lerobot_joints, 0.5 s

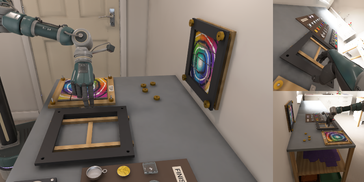R joints 47 89 -62 58 59 -72 89, 320 -795 67, 1 0 -100, -34 -94 0, 49, tips 15 15 125, 24 79 126, 7 79 125, -10 40 66, -21 39 60. Torso joints 661. Base. Camera 161 -1466 452, 41 79 -46, 89 -46 2
{"j1.pos": 47.2, "j2.pos": 89.2, "j3.pos": -61.7, "j4.pos": 58.5, "j5.pos": 59.0, "j6.pos": -72.2, "j7.pos": 88.8, "grip.pos": 51, "thumb_x.pos": 14.8, "thumb_y.pos": 14.8, "thumb_z.pos": 124.6, "index_x.pos": 23.7, "index_y.pos": 78.5, "index_z.pos": 125.6, "middle_x.pos": 6.6, "middle_y.pos": 79.2, "middle_z.pos": 125.3, "ring_x.pos": -9.6, "ring_y.pos": 40.3, "ring_z.pos": 65.9, "little_x.pos": -21.2, "little_y.pos": 38.9, "little_z.pos": 59.7, "t1.pos": 660.9, "forward.pos": 0.0, "left.pos": 0.0, "turn_left.pos": 0.0}

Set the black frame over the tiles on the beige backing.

{"j1.pos": 44.0, "j2.pos": 86.4, "j3.pos": -63.5, "j4.pos": 56.0, "j5.pos": 59.6, "j6.pos": -67.9, "j7.pos": 91.5, "grip.pos": 52, "thumb_x.pos": 14.9, "thumb_y.pos": 14.4, "thumb_z.pos": 124.6, "index_x.pos": 23.7, "index_y.pos": 78.7, "index_z.pos": 125.6, "middle_x.pos": 6.6, "middle_y.pos": 79.3, "middle_z.pos": 125.3, "ring_x.pos": -9.6, "ring_y.pos": 40.8, "ring_z.pos": 66.0, "little_x.pos": -20.6, "little_y.pos": 38.9, "little_z.pos": 59.4, "t1.pos": 660.9, "forward.pos": 0.0, "left.pos": -0.1, "turn_left.pos": 0.0}
